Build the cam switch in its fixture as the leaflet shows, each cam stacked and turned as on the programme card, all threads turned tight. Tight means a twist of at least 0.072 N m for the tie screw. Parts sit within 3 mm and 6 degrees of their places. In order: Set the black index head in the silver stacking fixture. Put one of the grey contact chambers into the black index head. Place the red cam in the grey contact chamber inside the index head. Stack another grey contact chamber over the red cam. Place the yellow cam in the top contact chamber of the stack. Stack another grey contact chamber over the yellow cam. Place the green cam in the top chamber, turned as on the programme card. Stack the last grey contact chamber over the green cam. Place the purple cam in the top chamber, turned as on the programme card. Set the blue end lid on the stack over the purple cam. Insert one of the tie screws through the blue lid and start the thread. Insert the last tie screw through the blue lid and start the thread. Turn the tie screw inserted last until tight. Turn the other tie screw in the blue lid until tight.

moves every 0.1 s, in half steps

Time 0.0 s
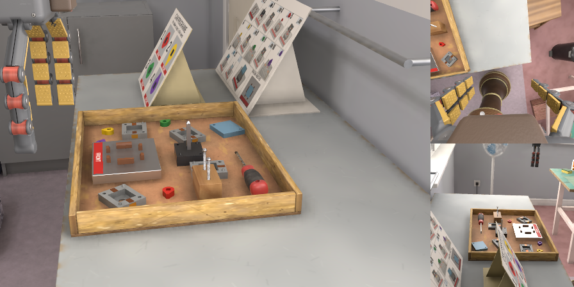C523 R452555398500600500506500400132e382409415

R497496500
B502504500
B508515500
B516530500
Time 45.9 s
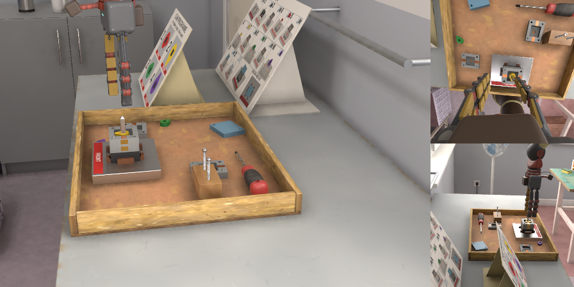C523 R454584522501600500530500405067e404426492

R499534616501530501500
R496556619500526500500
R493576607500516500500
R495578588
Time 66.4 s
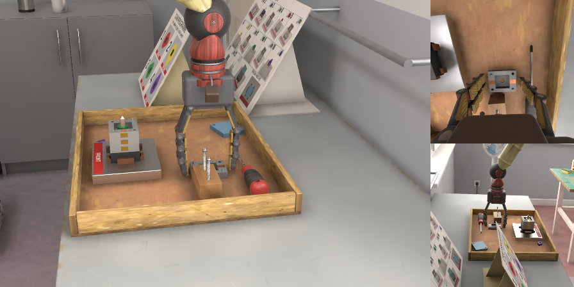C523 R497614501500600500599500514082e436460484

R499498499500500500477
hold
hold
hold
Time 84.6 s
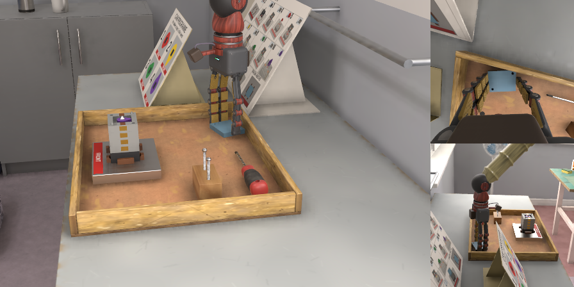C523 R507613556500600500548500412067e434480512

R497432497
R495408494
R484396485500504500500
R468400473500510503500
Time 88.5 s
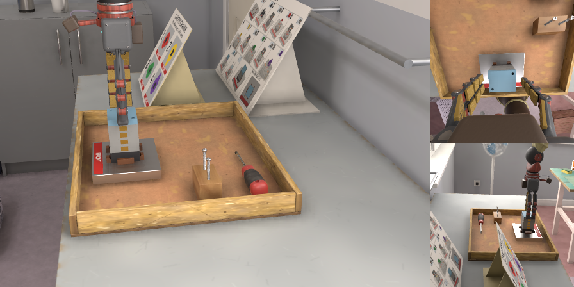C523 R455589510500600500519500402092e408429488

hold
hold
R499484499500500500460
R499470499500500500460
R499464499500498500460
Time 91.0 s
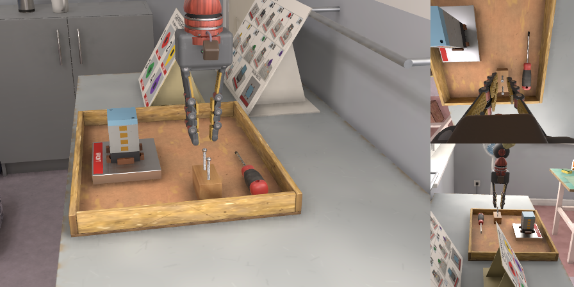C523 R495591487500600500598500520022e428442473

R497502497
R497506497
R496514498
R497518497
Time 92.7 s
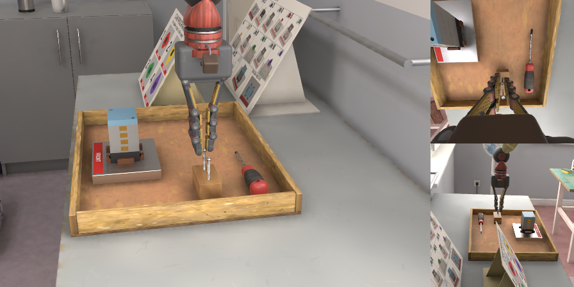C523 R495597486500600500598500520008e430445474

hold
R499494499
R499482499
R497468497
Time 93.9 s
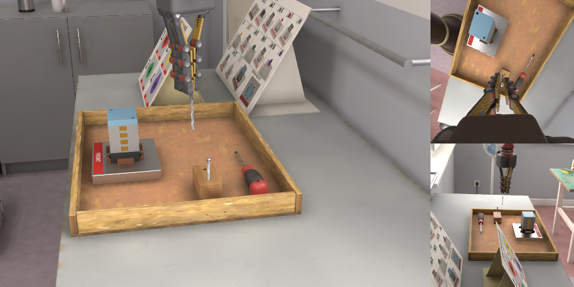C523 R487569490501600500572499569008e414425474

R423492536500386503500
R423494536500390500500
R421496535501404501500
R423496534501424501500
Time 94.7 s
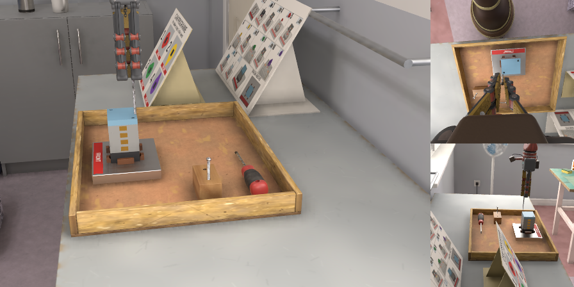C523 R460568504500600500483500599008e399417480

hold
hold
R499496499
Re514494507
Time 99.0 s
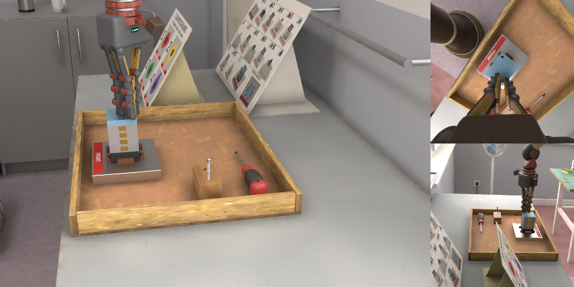C523 R460587506500600501570499572008e410428485

R503498500499618501500
R503498500499620501500
R503498497500620500500
R502498496500620500500
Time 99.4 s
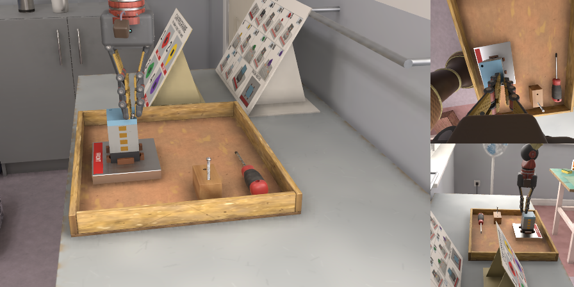C523 R461587506500600500600500496008e410428485

R503498495500618500500
R502498493500618500500
R501498492500620500500
R501498492500620500500
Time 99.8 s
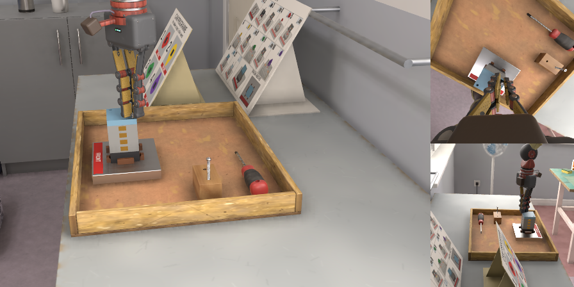C523 R462587506501600500564500423008e411428485

R498498491500620500500
R498498491500618500500
R496498490501618501500
R495498491501620501500
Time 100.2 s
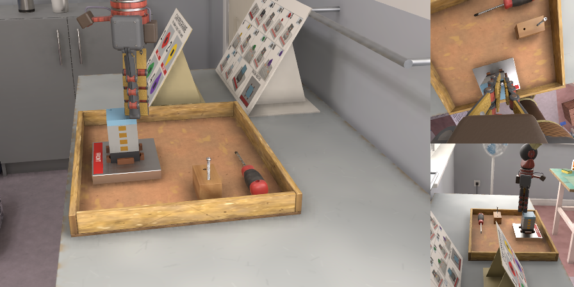C523 R462587504501600500486501401008e411428484

R493498493499620501500
R492498494499618501500
R492498494500618500500
R490498495500620500500
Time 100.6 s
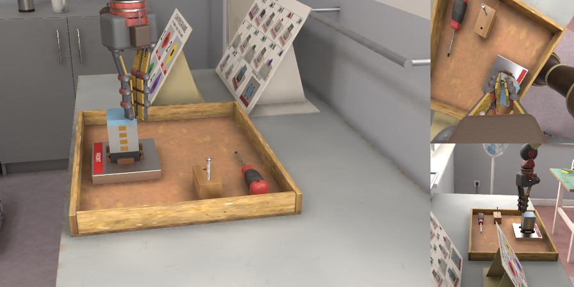C523 R462587503500600500417500445008e411428484

R490498495500620500500
R490498498500620500500
R490498498500618500500
R490498501500618500500
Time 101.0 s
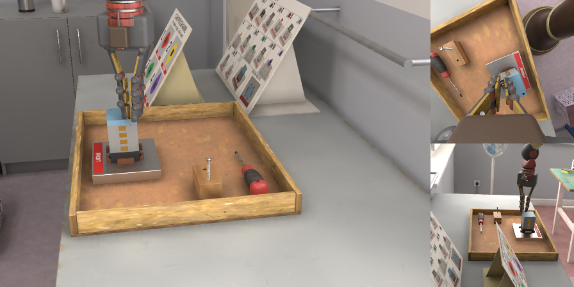C523 R460587503501600500403501525008e410428484

R491498502501618501500
R493498501501612501500
R496498501500574500500
hold
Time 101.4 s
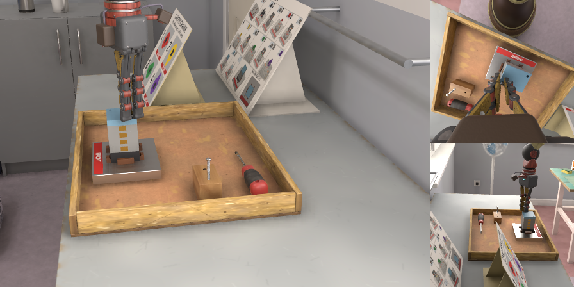C523 R459587504500600500444500583008e409428484

hold
hold
R497498497500500500514
hold
hold
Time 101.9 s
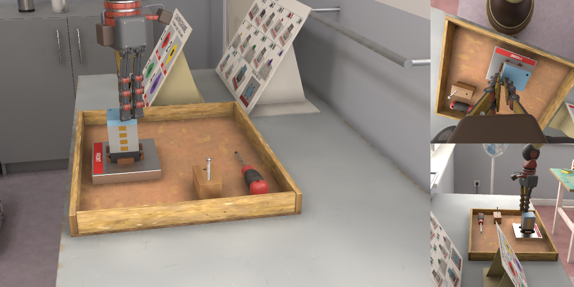C523 R459587504501600500446500584008e409428484

hold
hold
R499496499
hold
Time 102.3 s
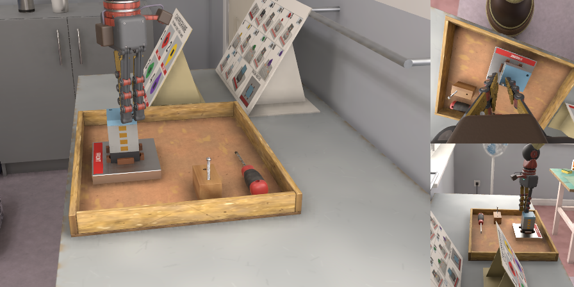C523 R459587504500600500446500584022e410428484

hold
hold
hold
R499484499
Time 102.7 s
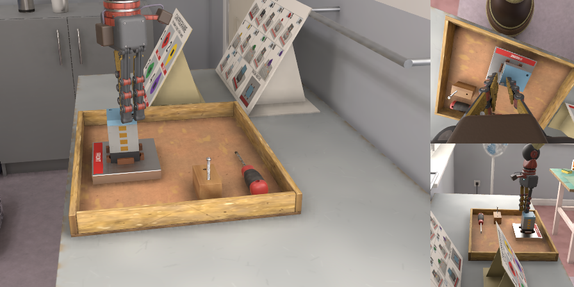C523 R459587504500600500446500584022e409428484

R499470499500498500500
R502454496500488500500
R503452492500474500500
R515464487500446500500
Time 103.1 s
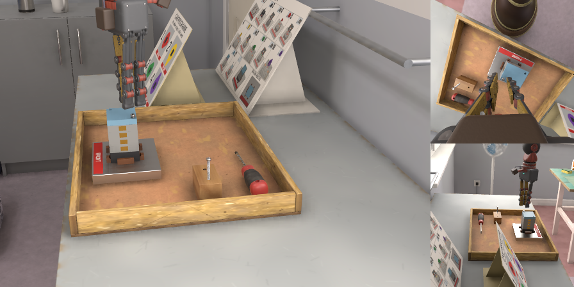C523 R460579503501600500436501577022e406423482

R521486481501420501500
R531496475501400501500
R540498470500392500500
R543498467500390500500
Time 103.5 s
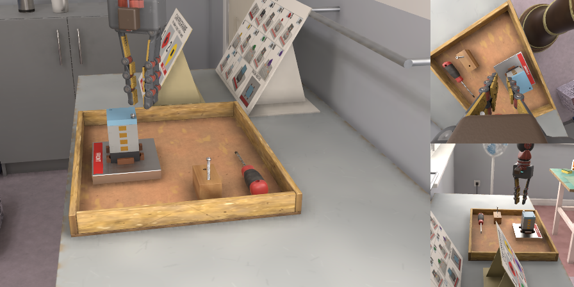C523 R467579498500600500401500517022e408424479

R540500467500390500500
R542504466501388499500
R542510466500388497500
R543514464500388497500
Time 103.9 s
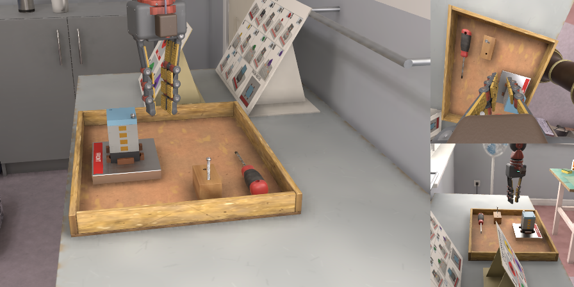C523 R476581492500600500418500442022e414427476

R542516466499390499500
R542518466500390500500
R542518466500388500500
R542516466501388499500
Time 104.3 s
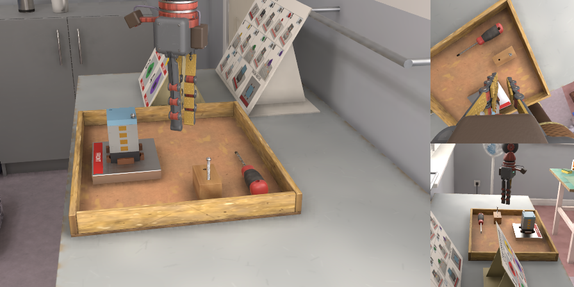C523 R486585485499600500483500401022e420433473

R543516467500392497500
R542516466500410497500
R540516467499430499500
R536516471499458499500
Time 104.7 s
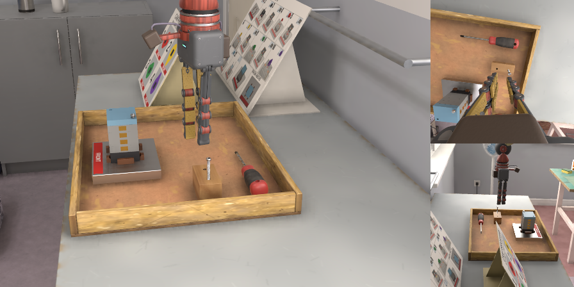C523 R495589478500600500540500409022e426439469

R528514478501482499500
R518510484501496499500
R511504488
R502500493499500499500
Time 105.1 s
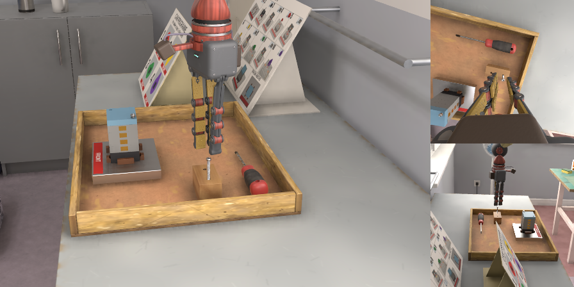C523 R498592476500600500544501410022e429443467

R500496497
hold
hold
hold
R499500499
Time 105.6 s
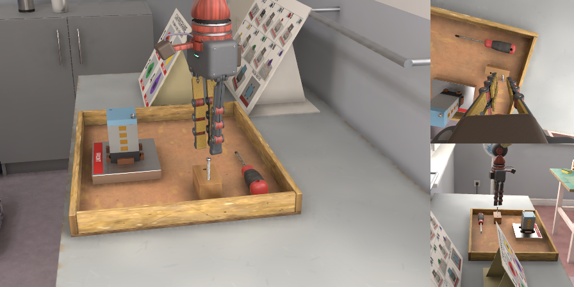C523 R498591476500600500544500410022e429443467

R499506499
R499514499
R497518497
R497518497
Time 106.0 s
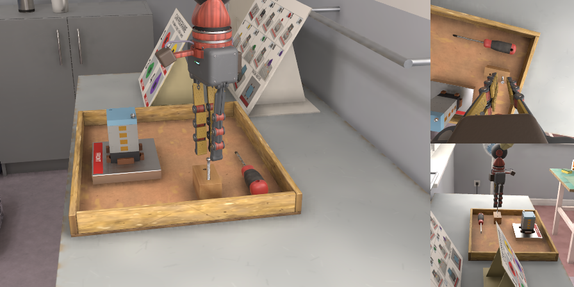C523 R499595476500600500544500410022e431445468

R497512497
hold
hold
R496496498
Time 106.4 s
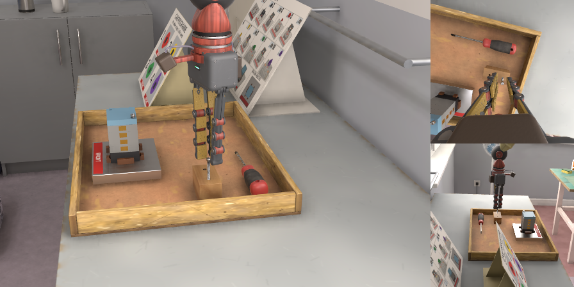C523 R499596476500600500544500410022e431446468

hold
hold
hold
R499496499500500500478
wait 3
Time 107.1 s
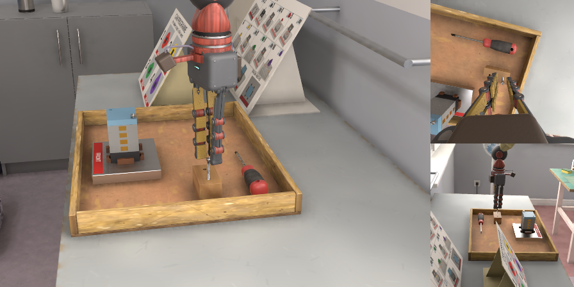C523 R499596476500600500544500410022e431446468

hold
hold
hold
hold
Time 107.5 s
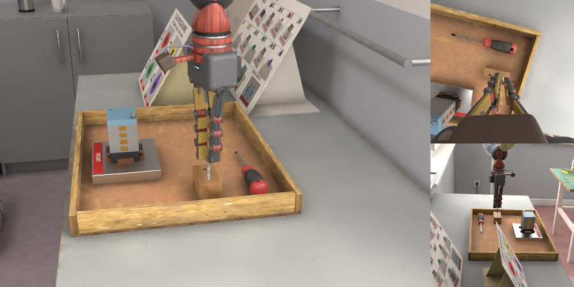C523 R499596476500600500544500410008e431446468

hold
hold
R497490497
R497476497
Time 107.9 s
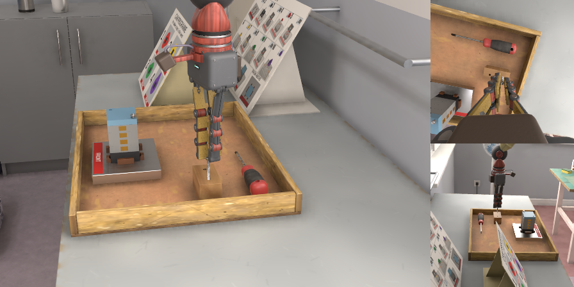C523 R498595476500600500544500410007e431446468

R499452499
R499430499
R496414501500490500500
R488408505500476500500
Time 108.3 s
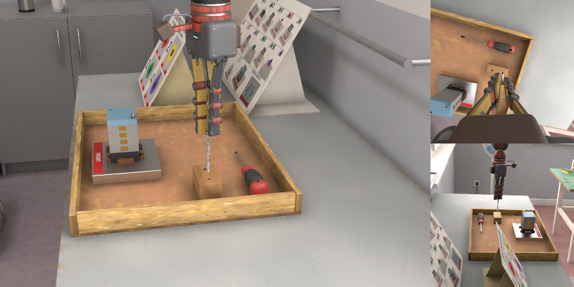C523 R498582476501600500548500412007e426438467

R479410513500448500500
R466412522501418501500
R454428533500396503500
R441450542499386501500
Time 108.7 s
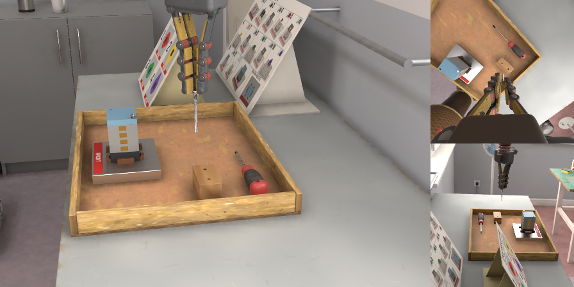C523 R491566481501600500589499454007e416426468

R435474547499380501500
R433488548501380501500
R432496547501380501500
R433498546501380501500
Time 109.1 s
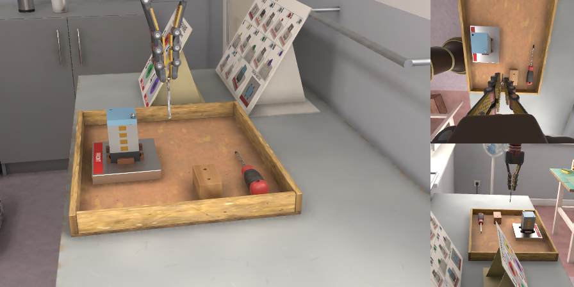C523 R477564492501600500593499536007e407420473

R433496546501380501500
R432496547501380501500
R432496547501380501500
R432498547501382501500
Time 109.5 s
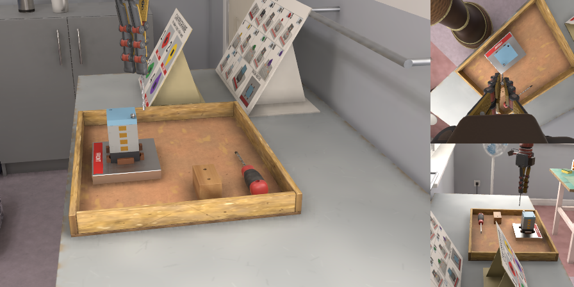C523 R464564502500600499534500594007e400416477

R433498546501390501500
R433498546503402500500
R439496543503428500500
R444500536501460501500
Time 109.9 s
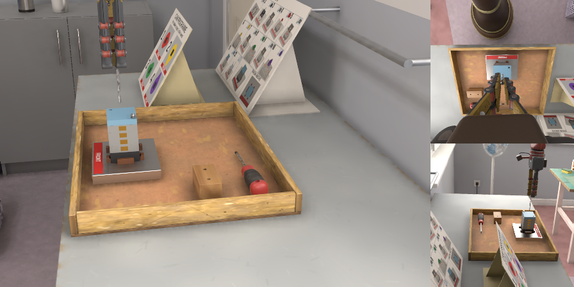C523 R451564511501600500474500597007e392413481

R457508527501484501500
R472518517
R487518509
hold
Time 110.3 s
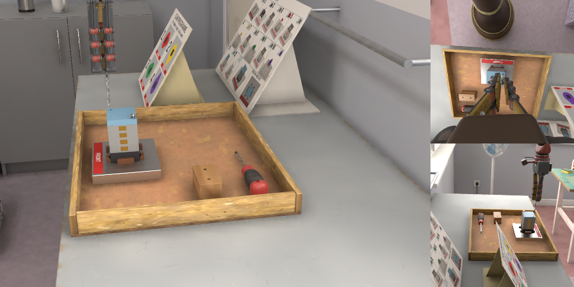C523 R446568515500600500471500596007e392414484

hold
hold
hold
hold
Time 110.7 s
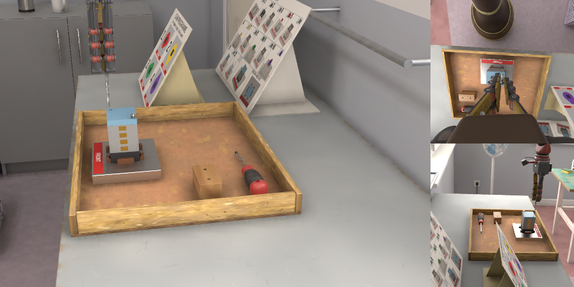C523 R446568515500600501471499596007e392414484

hold
R501498499
R501498499499500499500
R501500499
R499502499
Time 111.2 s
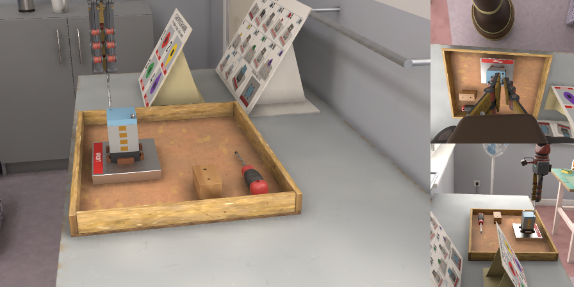C523 R447568515500600500471500596007e392415485

R497506497
R497508497
R497508497
R499506499
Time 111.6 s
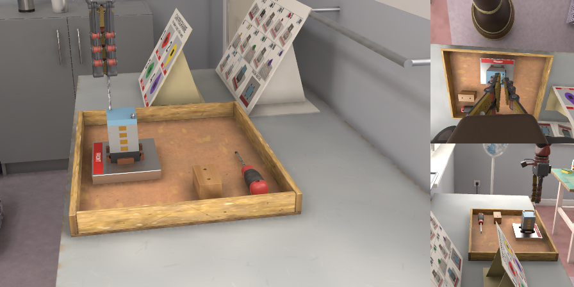C523 R447570515500600500471500596007e393416485

R497508497
hold
hold
hold
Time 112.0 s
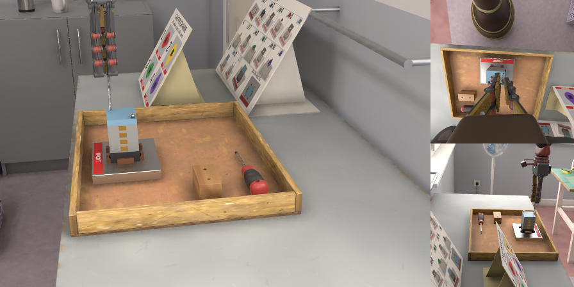C523 R447570515501600500471500596007e393416485

R495498497
R495490497
R496486498
R499484499
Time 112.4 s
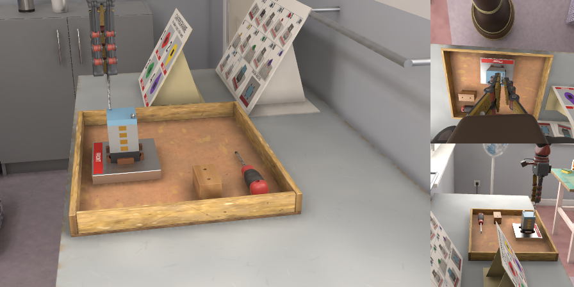C523 R447569515500600500471500596007e392415485

hold
R497494497
hold
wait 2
R499496499
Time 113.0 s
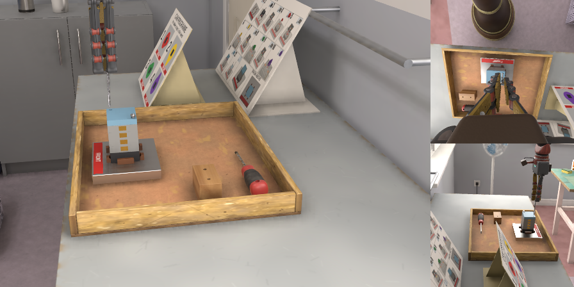C523 R447568515500600500471500596007e392415485

R499496501
R499498501
R499502499
R497508497
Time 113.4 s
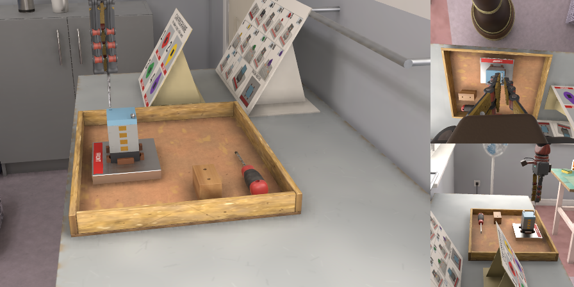C523 R447569515500600500471500596007e392415485

R497510497
R497510497
R499506499
hold
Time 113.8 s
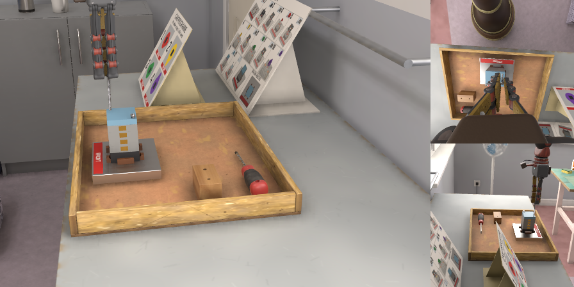C523 R447571515500600500471500596007e394416486

hold
hold
R497508497
R497520497
R497528497
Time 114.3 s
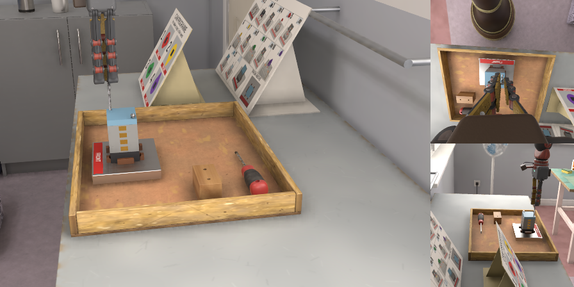C523 R447574515500600500471500596007e395418487

R499528499
R499528499
R496528498
R495530497
